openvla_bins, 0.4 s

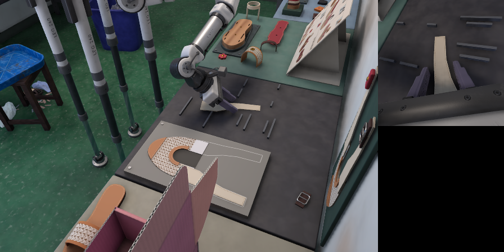R 149 -76 1056, 76 46 47, -1 72 -70, 49. Base. Camera 1485, -5 -72 -69

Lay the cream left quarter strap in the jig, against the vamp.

128 128 128 128 128 128 59 128 128 128
